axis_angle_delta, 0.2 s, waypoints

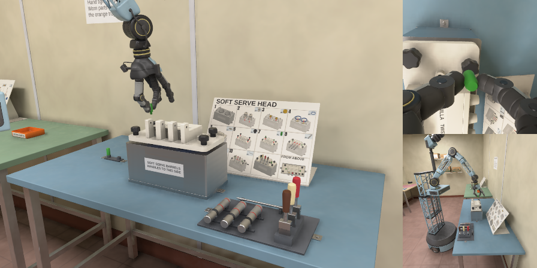R 700 146 269, 14 4 -99, 95 29 14, 11, tips 0 -18 176, 30 95 176, 0 17 178, -30 95 176. Base. Camera 7 -876 486, 66 71 -26, 73 -68 -3

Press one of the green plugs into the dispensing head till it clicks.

position: 0.6 -5.5 0.6; rotation: -0.74 -0.68 -0.02 0.2; gripper: 0.0; thumb: 0.0 0.8 -0.3; index: 0.0 0.0 0.0; middle: 0.0 -1.1 -0.4; ring: 0.0 0.1 0.0
base: 0.0 0.0 0.0
